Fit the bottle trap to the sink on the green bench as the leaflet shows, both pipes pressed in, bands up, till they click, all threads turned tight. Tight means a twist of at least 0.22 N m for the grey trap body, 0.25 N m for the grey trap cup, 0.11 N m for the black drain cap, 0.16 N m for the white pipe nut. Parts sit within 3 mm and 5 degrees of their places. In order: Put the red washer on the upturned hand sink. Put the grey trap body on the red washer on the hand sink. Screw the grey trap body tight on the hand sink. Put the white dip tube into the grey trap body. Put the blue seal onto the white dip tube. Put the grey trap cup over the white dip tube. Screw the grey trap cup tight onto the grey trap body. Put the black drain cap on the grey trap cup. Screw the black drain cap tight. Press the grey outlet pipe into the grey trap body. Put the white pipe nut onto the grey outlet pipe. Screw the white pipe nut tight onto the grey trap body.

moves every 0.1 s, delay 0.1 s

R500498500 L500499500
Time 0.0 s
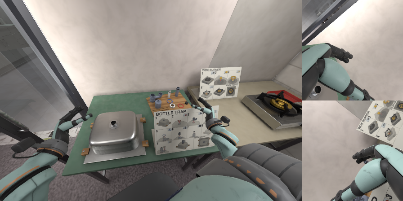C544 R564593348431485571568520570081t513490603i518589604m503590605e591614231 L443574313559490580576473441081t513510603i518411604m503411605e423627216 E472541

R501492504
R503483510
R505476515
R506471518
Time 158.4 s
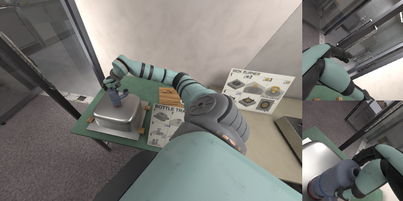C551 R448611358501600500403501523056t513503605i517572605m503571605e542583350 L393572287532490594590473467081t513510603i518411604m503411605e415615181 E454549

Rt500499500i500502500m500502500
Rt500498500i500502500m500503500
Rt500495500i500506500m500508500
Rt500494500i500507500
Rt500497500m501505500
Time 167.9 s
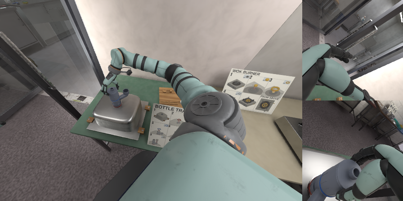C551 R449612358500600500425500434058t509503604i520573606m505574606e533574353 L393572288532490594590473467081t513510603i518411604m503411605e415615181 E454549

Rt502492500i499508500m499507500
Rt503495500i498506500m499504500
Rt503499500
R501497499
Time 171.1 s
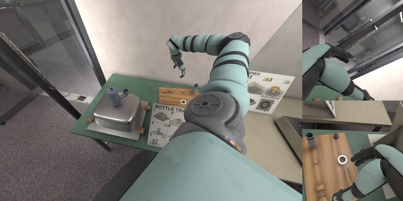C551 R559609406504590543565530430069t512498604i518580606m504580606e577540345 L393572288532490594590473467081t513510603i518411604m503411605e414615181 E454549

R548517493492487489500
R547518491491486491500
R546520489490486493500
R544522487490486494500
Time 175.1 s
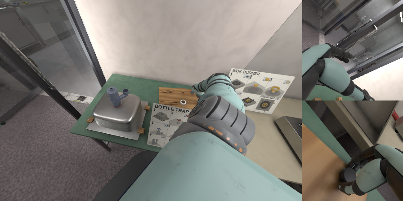C551 R617674388500600500600500493026t513520605i518558606m504559606e580575340 L393572288532490594590473467081t513510603i518411604m503411605e414614181 E454549

R500499498t501508498i500495498m500500499
Rt501513496i500493497m500498498
R500498499
Rt501513497i499491498m500495499
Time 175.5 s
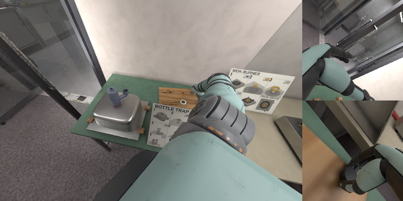C551 R617674388500600500600500493024t513522604i518557605m504559605e580575340 L393572288532490594590473467081t513510603i518411604m503411605e414614181 E454549

Rt501512497
hold
hold
R500492499
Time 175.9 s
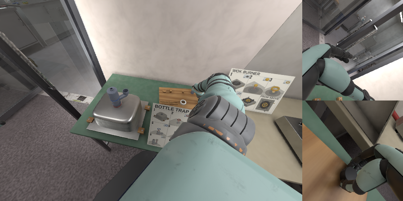C551 R617674388500600500600500493023t513522604i518557605m504558605e580575340 L393572288532490594590473467081t513510603i518411604m503411605e414614181 E454549

R500485499
R500480499
R500478498
R500477498
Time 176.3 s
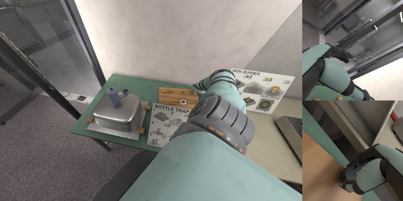C551 R617668388500600500600500493023t513522604i518557605m504558605e583567341 L393572288532490594590473467081t513510603i518411604m503411605e414614181 E454549

R500479499
R500486499
hold
hold
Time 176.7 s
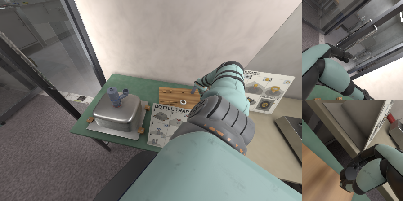C551 R617661388500600500600500493023t513522604i518557605m504558605e584561341 L393572288532490594590473467081t513510603i518411604m503411605e414614181 E454549

hold
R497484500501502499500
R493469502503503498500
R486460506505505498500
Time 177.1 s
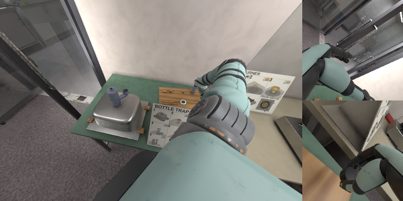C551 R616655389501600502600499491023t513522604i518557605m504558605e585556341 L393571288532490594590473467081t513510603i518411604m503411605e414614181 E454549

R479456509506506497500
R473456512507507497500
R468458514507508498500
R464462515508508498500
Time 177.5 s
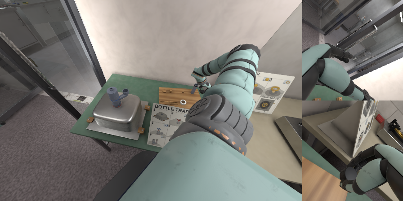C551 R605637395506599512598497480023t513522604i518557605m504558605e585544340 L393572288532490594590473467081t513510603i518411604m503411605e414615181 E454549

R461465515509508499500
R459468514509508500500
R456471513509508501500
R454473511509507502500
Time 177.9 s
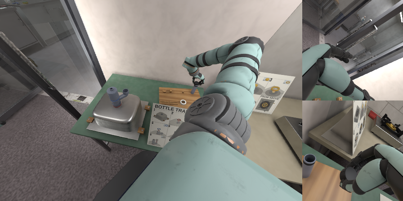C551 R587623402509596525595500469023t513522604i518557605m504558605e583540341 L393572288532490594590473467081t513510603i518411604m503411605e414615181 E454549

R452476510508507503500
R451478509508507504500
R451480507508507506500
R450481504507506507500
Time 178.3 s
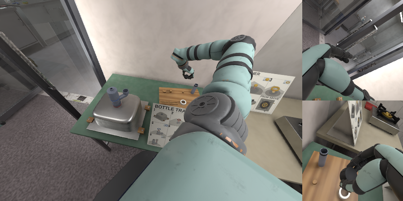C551 R566614406506593536591510459023t513522604i518557605m504558605e578541344 L393572288532490594590473467081t513510603i518411604m503411605e414615181 E454549

R449483502505506507500
R449484500504506507500
R449485498504506508500
R449486496503506509500
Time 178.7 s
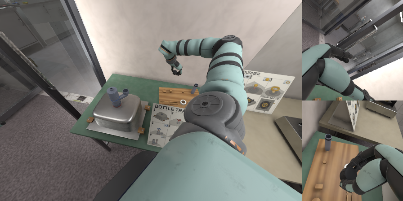C551 R543607407499591542585523452023t513522604i518557605m504558605e571543349 L393572288532490594590473467081t513510603i518411604m503411605e414615181 E454549

R449488493501506509500
R449488491499506509500
R449488489498505509500
R450490487497505508500
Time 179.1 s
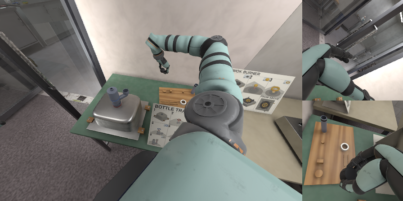C551 R520603404491590542576533445023t513522604i518557605m504558605e560545353 L393572288532490594590473467081t513510603i518411604m503411605e414615181 E454549

R450491485496506508500
R450491482495506508500
R452491480494506507500
R453491478493507506500
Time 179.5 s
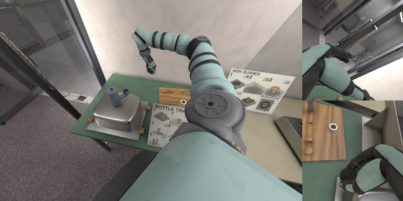C551 R498599397485592536567536435023t513522604i518557605m504558605e547547356 L393572287532490594590473467081t513510603i518411604m503411605e414615181 E454549

R453492476491507505500
R454493474490507504500
R456493472490507503500
R457493470490508502500
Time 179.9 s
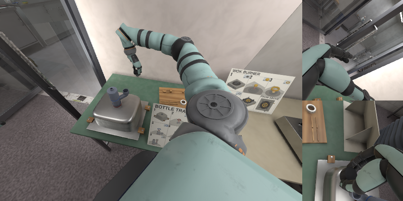C551 R477597385483595525557530423023t513522604i518557605m504558605e532549356 L393572287532490594590473467081t513510603i518411604m503411605e415615181 E454549

R458494468490508500500
R460495466489509498500
R461496464489510497500
R464499464489510496500
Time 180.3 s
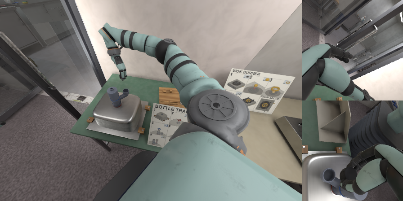C551 R459595370489599511546515412023t513522604i518557605m504558605e515550353 L393572287532490594590473467081t513510603i518411604m503411605e415615181 E454549

R469502467490510495500
R480508476493509495500
R489513485496507496500
R497509493
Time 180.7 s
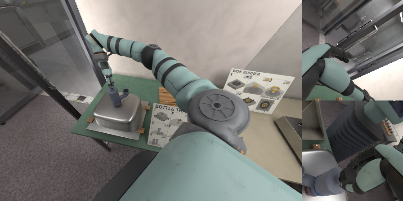C551 R449599359497600500534501406023t513522604i518557605m504558605e504554349 L393572287532490594590473467081t513510603i518411604m503411605e415615181 E454549

R501502498499501500500
hold
hold
hold
hold
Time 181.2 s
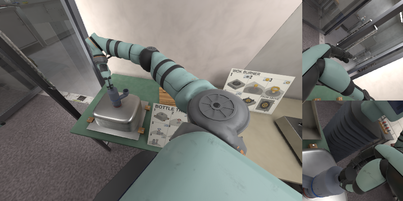C551 R449600359497600499533500406023t513522604i518557605m504558605e504555349 L393572287532490594590473467081t513510603i518411604m503411605e415615181 E454549

R502499499
hold
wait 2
R502503499
R502508499
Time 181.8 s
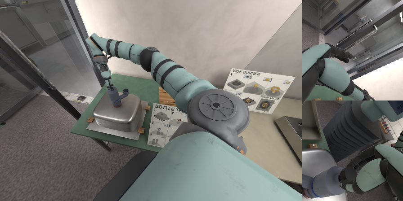C551 R449600359497600499533500406023t513522604i518557605m504558605e504556349 L393572287532490594590473467081t513510603i518411604m503411605e415615181 E454549

R501509498
R501508498
R501507499
R501505499501500500500
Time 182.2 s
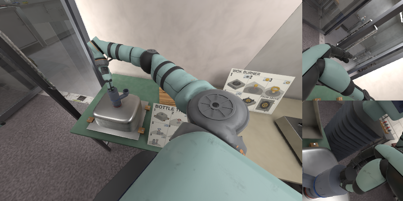C551 R449605359497600499533500406023t513522604i518557605m504558605e504558348 L393572287532490594590473467081t513510603i518411604m503411605e415615181 E454549

R501502499
hold
R501502499
hold
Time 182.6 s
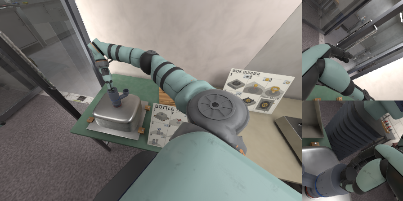C551 R449605359497600500533501406023t513521604i518556605m504558605e504558349 L393572287532490594590473467081t513510603i518411604m503411605e415615181 E454549

R501501499500503500500
R501502498500522500500e515522504
R501502498500542500500
R502502498500553500500
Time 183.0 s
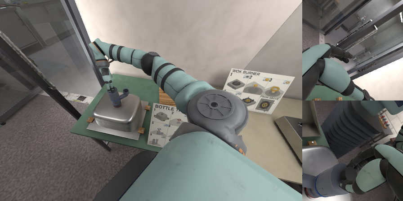C551 R449606359498600501512501401023t513521604i518556605m504557605e511567350 L393572288532490594590473467081t513510603i518411604m503411605e415615181 E454549

R502502498499556500500
R501502498499557500500e532554488
R500502498500558500500
R501502499500558501500e527539484
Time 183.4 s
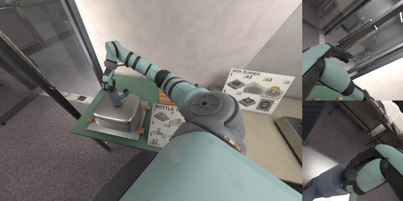C551 R449606358500600502434502425023t511521604i518555605m504558605e525588346 L393572288532490594590473467081t513510603i518411604m503411605e414615181 E454549

R501502500500558501500e531522492
R501502499499556501500e527511497
R501502499499550501500
R501501500500531501500
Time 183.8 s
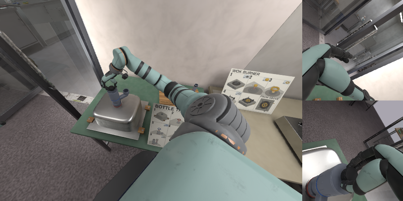C551 R449606358501600502400501500023t511522604i518556605m504559605e535594344 L393572288532490594590473467081t513510603i518411604m503411605e414615182 E454549

R501501499500511501500
hold
hold
Rt503509498i500494499m500496499
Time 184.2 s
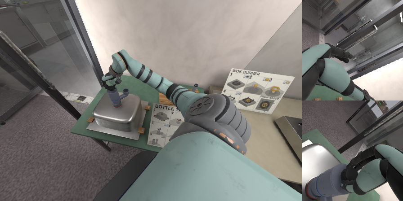C551 R449606358500600502402500518023t511522604i518557605m503559605e535595343 L393572288532490594590473467081t513510603i518411604m503411605e414615181 E454549

Rt501503500i500498500m500499500
Rt500499500i500501500m500501500
Rt500499500i500501500m500501500
Rt500498500i500502500m500502500
Rt500498500i500502500m500502500
Rt500494500i500506500m500506500
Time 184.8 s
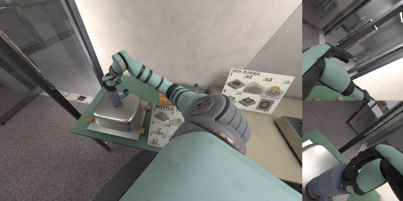C551 R449606358501600502402500518028t511520604i518559605m503561605e535596343 L393572288532490594590473467081t513510603i518411604m503411605e414615181 E454549

Rt501494500i500506500m500505500
Rm500503500
Rt502497500
R501498500500496500500
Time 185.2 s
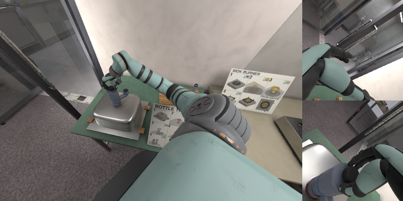C551 R449606358501600502402500518039t511514604i518565605m503566605e535596343 L393571287532490594590473467081t513510603i518411604m503411605e414615181 E454549

R501498500500478499500
R501498499500458499500
R501498500499448500500
R501497501499446501500
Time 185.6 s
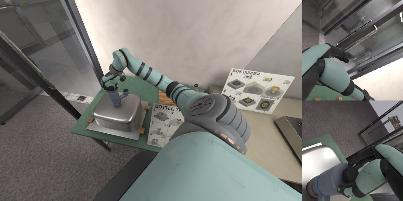C551 R449606358501600502403502475040t513513604i518565605m503566605e533589347 L393571288532490594590473467081t513510603i518411604m503411605e414615181 E454549

R501497500499446501500
R501497499499446500500
R501496499499446500500
R500496500500446500500
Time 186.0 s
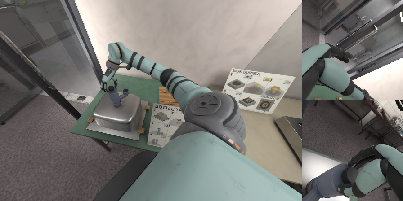C551 R449606358500600500453500412040t513513604i518565605m503566605e521572352 L393572287532490594590473467081t513510603i518411604m503411605e414615181 E454549

R500497500501446500500
R501497499501446500500
R501497499501446499500
R500497500501446499500
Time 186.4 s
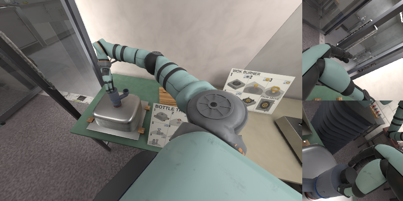C551 R449606358499600499532500405040t513513604i518565605m503566605e502554347 L393572287532490594590473467081t513510603i518411604m503411605e415615181 E454549

R500498500501445500500
R501499499501445500500
R502499499501445499500
R502499499501445499500e499486498
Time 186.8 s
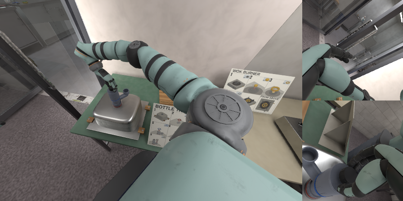C551 R449605359499600499591500459040t513513604i518565605m503566605e493544341 L393572287532490594590473467081t513510603i518411604m503411605e415615181 E454549

R501499499501445500500
R501500500501446500500
R501500500500446500500
R500498499500447500500
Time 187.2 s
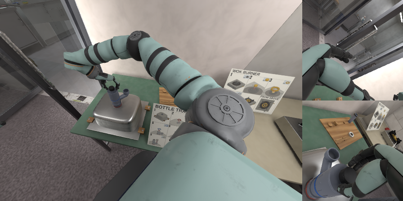C551 R449606359500600500592500540040t513513604i518565605m503566605e498537344 L393572287532490594590473467081t513510603i518411604m503411605e415615181 E454549

R500498499500448500500
R501499499500451500500e527493513
R501498499500470501500
R501498499500490501500
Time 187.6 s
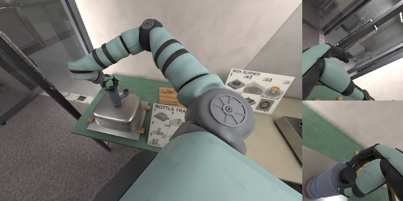C551 R449605359501600500540499592040t513513604i518565605m503566605e507533349 L393572287532490594590473467081t513510603i518411604m503411605e415615181 E454549

hold
hold
Rt500503500i500497500m500497500
Rt500509500i500491500m500491500
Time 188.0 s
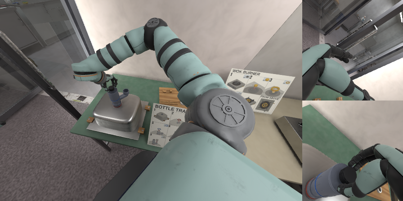C551 R448605359501600500536500593040t513513604i518565605m503566605e508533349 L393572288532490594590473467081t513510603i518411604m503411605e415615181 E454549

Rt500512500i500488500m500488500
Rt500502500i500498500m500499500
Rt500505499i499497499m500500499
Rt501510497i499494497m500499498
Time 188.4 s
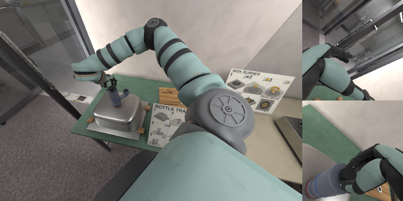C551 R448605359500600500537500593027t513519605i518559606m503558606e508533349 L393572287532490594590473467081t513510603i518411604m503411605e415615181 E454549

R501499500500504500500t501513497i499492498m500497499
R501499500500521500500t501511497i500492498
R502499500500539500500t501512497i500491498m500497499
R502499500500549500500
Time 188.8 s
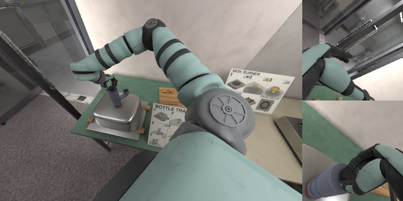C551 R448605359500600500556500583024t512521604i518558605m503558605e502535347 L393572288532490594590473467081t513510603i518411604m503411605e415615181 E454549

R502499500500552500500m500497499
R502499500500552500500t502513497
R503499499500552500500
R503498499500552500500
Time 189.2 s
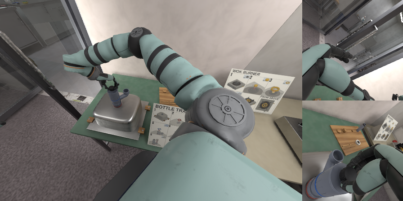C551 R449606359500600499598500518024t512521604i518557605m503557604e494541342 L393572287532490594590473467081t513510603i518411604m503411605e415615181 E454549

R502499499500552500500e493522496
R502499499501552500500
R503499498500552500500
R502499498500552501500
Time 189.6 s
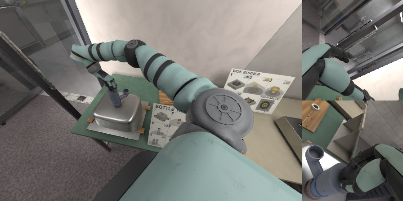C551 R449606359500600500581500442023t512521604i518557605m503557604e494549342 L393572287532490594590473467081t513510603i518411604m503411605e415615181 E454549

R502499498500552500500
R502499497500552500500e536531519
R502500497500552500500
R502499498500552501500
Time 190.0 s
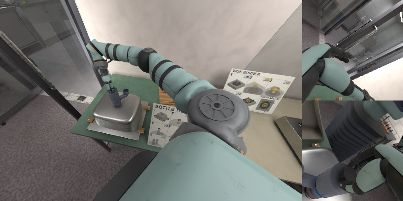C551 R449606358501600500515500401023t512520604i518556605m503556604e509562350 L393572287532490594590473467081t513510603i518411604m503411605e415615180 E454549

R501499498500553501500
R500499498500553501500e539545498
R500499498500552501500t504514497
R500499498501553501500
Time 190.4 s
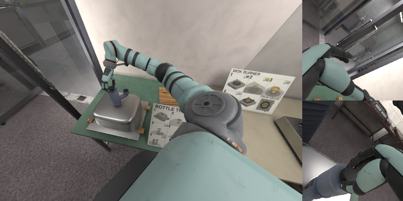C551 R449606358501600500439501421023t511521604i518557605m503557604e527579350 L393572287532490594590473467081t513510603i518411604m503411605e415615181 E454549

R500499498501553501500e524535486
R500499498500551501500
R499499498501546501500
R499498498501528501500
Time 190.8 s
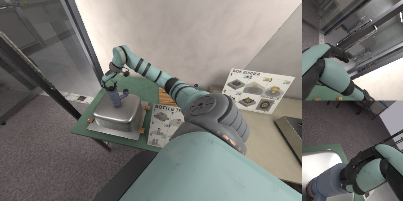C551 R449606359501600499401501487023t512522604i518558605m503557604e535592345 L393572288532490594590473467081t513510603i518411604m503411605e415615181 E454549

R499498498501509501500
hold
hold
Rt503510498i499493499
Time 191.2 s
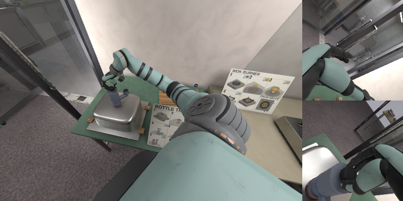C551 R448606359500600500400500503023t512521604i518558605m503557604e535593345 L393572288532490594590473467081t513510603i518411604m503411605e414615181 E454549

Rt501503500i500498500m500499500
Rt500499500i500501500m500501500
Rt500499500i500502500m500502500
Rt500499500i500502500m500503500
Rt500499500i500503500m500503500
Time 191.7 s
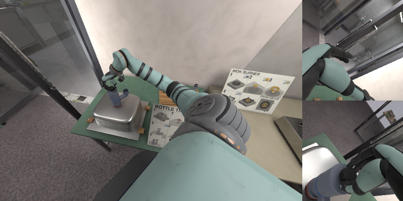C551 R448606358500600500400500503028t512518605i518559605m503559605e535593345 L393572288532490594590473467081t513510603i518411604m503411605e415615181 E454549

Rt501495500i500506500m500506500
Rt501493500
Rt501495500
Rt500498500m500502501
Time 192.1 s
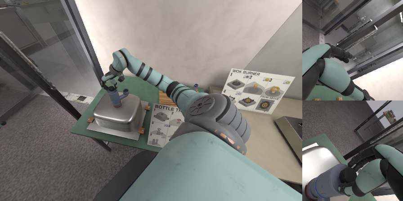C551 R448606358500600500400500503039t513513605i518565605m503565605e536593345 L393572288532490594590473467081t513510603i518411604m503411605e415615181 E454549

R501498499500496500500
R502499499500478500500
R502499499500457500500
R501498500500448500500e482474513
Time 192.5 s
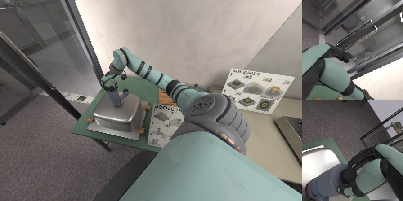C551 R448606358500600501405501470040t512513605i518565605m503566606e534589347 L393572288532490594590473467081t513510603i518411604m503411605e414615181 E454549

R501498500500446500500
R501498499500445500500
R501497499500446500500
R501498499500446500500
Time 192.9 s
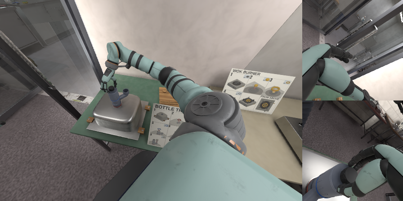C551 R449606358500600500458500409040t512513605i518565605m503566606e522572352 L393572287532490594590473467081t513510603i518411604m503411605e415615181 E454549

R501498499500445500500
R501497500500445500500
R501497500501446500500
R500497500501446500500
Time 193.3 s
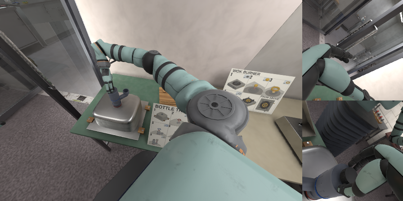C551 R449606358499600499538499408040t512513605i518565605m503566606e502555347 L393572287532490594590473467081t513510603i518411604m503411605e415615181 E454549

R501498500501445500500
R501498499502445500500
R501499499502445500500
R502500499501445499500e497485497
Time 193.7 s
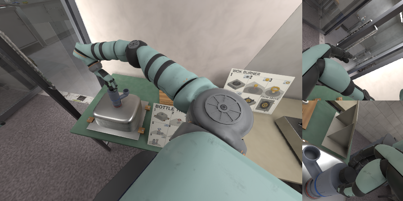C551 R449605359499600499594501465040t512513605i518565605m503566606e493545341 L393572287532490594590473467081t513510603i518411604m503411605e415615181 E454549

R502500499501445499500
R501499500501445500500
R500498500500445500500
R500499499500446500500e520487510
